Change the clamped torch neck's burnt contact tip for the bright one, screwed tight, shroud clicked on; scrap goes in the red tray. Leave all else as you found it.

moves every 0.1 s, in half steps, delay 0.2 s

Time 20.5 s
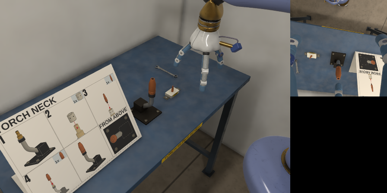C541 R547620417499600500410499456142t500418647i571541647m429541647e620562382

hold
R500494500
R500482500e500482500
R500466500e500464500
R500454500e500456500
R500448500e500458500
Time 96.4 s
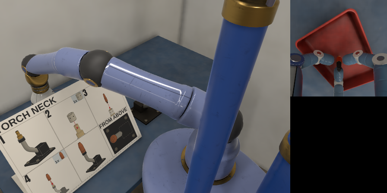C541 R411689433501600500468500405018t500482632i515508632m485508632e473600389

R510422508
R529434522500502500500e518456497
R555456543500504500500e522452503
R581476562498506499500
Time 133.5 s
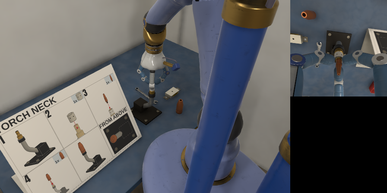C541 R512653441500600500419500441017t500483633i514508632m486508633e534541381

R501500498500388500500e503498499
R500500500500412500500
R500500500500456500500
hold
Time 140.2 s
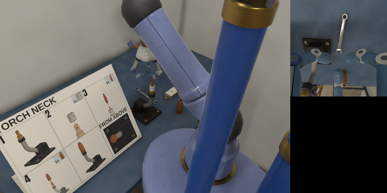C541 R507666472501600499592500539028t500478633i519511632m481511633e500564399

R486562529503468503500
R494538513501484503500
R499516504
hold
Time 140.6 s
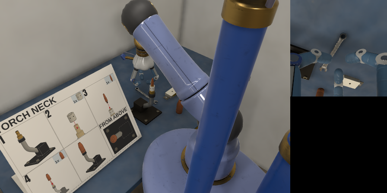C541 R503681481500600500575500566028t500478633i519511632m481511633e499575411

R500500500502500501500
hold
hold
hold
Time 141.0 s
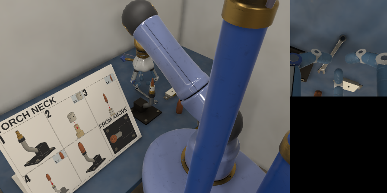C541 R503682481500600500574500567028t500478633i519511632m481511633e499576413

R499522497500502500500t500502500i498499500m502499500
R499546496t500504499i497499499m503498499
R499556496500502500500t500502500i498499500m501499500
R499548497500502500500
R501534498t500499500
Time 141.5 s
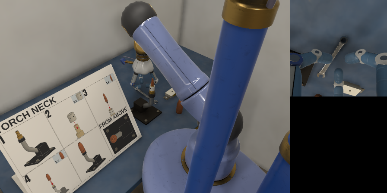C541 R503687481500600500575500566024t500480633i518510632m482510632e499578414

R501520498
hold
hold
hold
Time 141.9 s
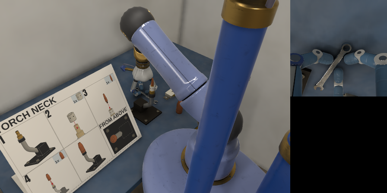C541 R503694480500600500575500566023t500480633i517510632m483510632e498582416

hold
hold
R500502500
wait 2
Rt500505500i496498500m504498500
hold
R500504500i496498500m504498500
Rt500499500i496498500m504498500
Ri496497500m504498500
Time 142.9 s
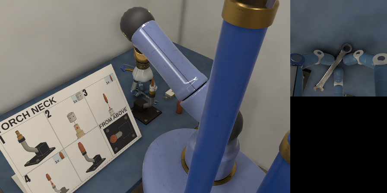C541 R503695480500600500575500566017t500484632i514508632m485508632e498582416

Rm504498500
Ri497497501m504498501
Ri497497501m504497501
Ri496497500m504497500
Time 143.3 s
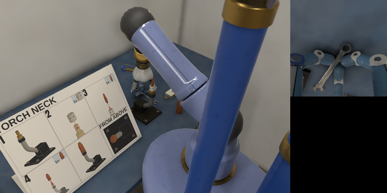C541 R503695480500600500575500566012t500483632i510507632m489507632e498583416

Ri496497500m504497500
Ri496497500m504497500
Rt500502500i499499499m501499499
Rt500504499i497497497m503497497
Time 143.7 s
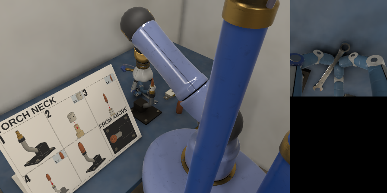C541 R503694480500600500575500566007t500481633i507505633m493505633e498582416

Rt500505498i496497496m504497496
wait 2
R500496500
R498490499
R498486499
R500482500
R500476500
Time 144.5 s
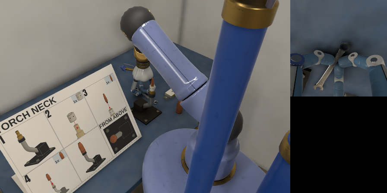C541 R503693480500600500575500566006t500483633i507504632m493505632e498582416

R500472500
R500480500
hold
hold
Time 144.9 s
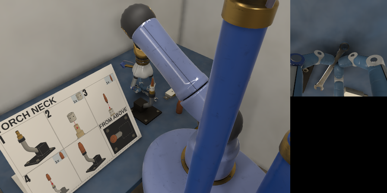C541 R503688480500600500576500566006t500483633i507504632m493505632e499579414

hold
R497482497
R493460496498502499500
R483440486497504501500
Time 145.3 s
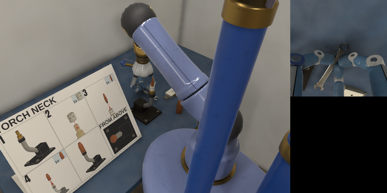C541 R503688480500600500575500566006t500483633i507504632m493505632e499578414

R473430479495506503500
R465422472494506504500
R461416471494506504500
R462416469492506504500
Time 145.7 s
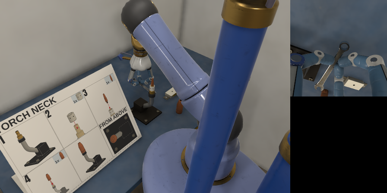C541 R499677477499600499577502564006t500483633i507504632m493505632e499573409

R466418468492506504500e507470465
R482432465492506504500
R497446463495506503500
R514470469
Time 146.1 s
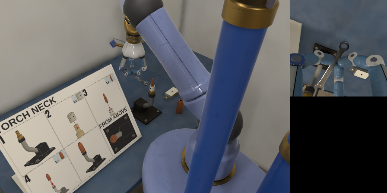C541 R491659471495600495580507560006t500483633i507504632m493504632e501564400

R520488477
R514496488497500501500
hold
R500500500498500499500
